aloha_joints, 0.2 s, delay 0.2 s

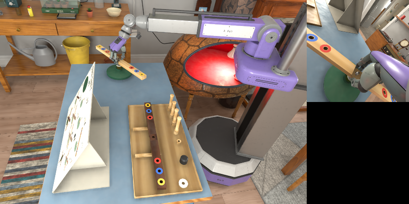R joints -7 87 247 29 -67 -58, 830 184 90, -3 -4 -100, 52 85 -5, 27, tips 15 26 122, 24 68 123, 6 68 122, -8 29 65, -17 31 57. Torso joints 640. Camera 427 1177 730, 13 -73 -67, -97 -24 8
[-0.120, 1.526, 0.247, 0.505, -1.166, -1.017, 0.29, 0.015, 0.026, 0.122, 0.024, 0.068, 0.123, 0.006, 0.068, 0.122, -0.008, 0.029, 0.065, -0.017, 0.031, 0.057, 0.640]

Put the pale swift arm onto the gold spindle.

[-0.120, 1.511, 0.248, 0.508, -1.152, -1.026, 0.13, 0.017, 0.050, 0.113, 0.022, 0.055, 0.120, 0.005, 0.057, 0.118, -0.008, 0.029, 0.064, -0.017, 0.031, 0.057, 0.640]
